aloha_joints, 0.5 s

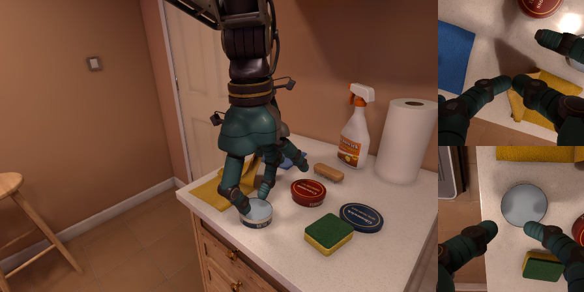R joints -12 48 -3 99 -29 40 31, 692 -76 92, 1 -1 -100, 100 4 1, 40, tips 0 -36 232, 37 164 207, 0 32 235, -37 164 206. L joints -10 64 -10 58 0 60 31, 872 52 118, -2 -19 -98, -90 -42 10, 0, tips 0 17 233, 37 -124 232, 0 -11 234, -37 -125 232. Torso joints 231. Camera 356 -381 451, 56 70 -43, 75 -66 -9
[-0.171, 1.120, -0.171, 1.017, -0.008, 1.042, 0.541, 0.00, 0.000, 0.017, 0.233, 0.037, -0.124, 0.232, 0.000, -0.011, 0.234, -0.037, -0.125, 0.232, -0.206, 0.842, -0.055, 1.723, -0.505, 0.692, 0.540, 0.20, 0.000, -0.036, 0.232, 0.037, 0.164, 0.207, 0.000, 0.032, 0.235, -0.037, 0.164, 0.206, 0.231]

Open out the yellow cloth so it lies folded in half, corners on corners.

[-0.137, 1.174, -0.138, 0.919, -0.013, 1.074, 0.445, 0.00, 0.000, 0.000, 0.226, 0.037, -0.125, 0.231, 0.000, 0.011, 0.224, -0.037, -0.124, 0.232, -0.338, 0.909, -0.057, 1.728, -0.497, 0.663, 0.649, 0.20, 0.000, -0.036, 0.232, 0.037, 0.164, 0.207, 0.000, 0.033, 0.235, -0.037, 0.164, 0.206, 0.231]
